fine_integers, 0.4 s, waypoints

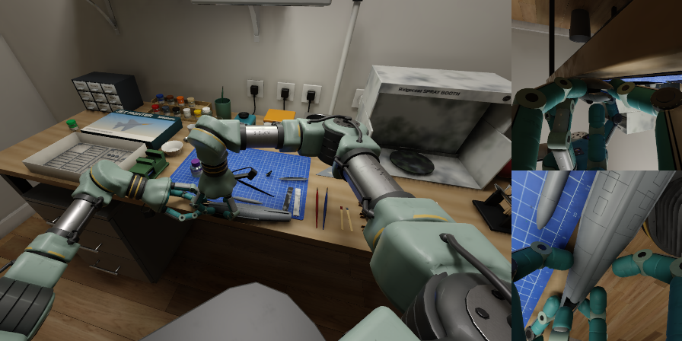R 493 -162 18, 0 0 -100, -71 71 0, 39, tips 0 -33 133, 20 14 132, -21 14 131. L 541 -117 25, -32 -80 -50, 90 -8 -43, 24, tips 0 21 146, 18 -10 146, -15 -9 145. Camera 100 -44 494, 67 -39 -64, -50 -87 0
49265,-16176,1822,-11996,29020,-44,3855,0,-3292,13323,1954,1403,13169,-2068,1377,13108,54090,-11663,2544,16090,18746,-13426,2361,0,2123,14629,1774,-1024,14626,-1534,-885,14524

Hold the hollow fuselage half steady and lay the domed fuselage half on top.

49399,-16011,1650,-11997,29002,-46,2379,0,-2832,13145,1760,995,13004,-1987,1199,13049,54097,-11674,2528,16090,18750,-13427,2103,0,1951,14535,1605,-795,14538,-1557,-916,14534
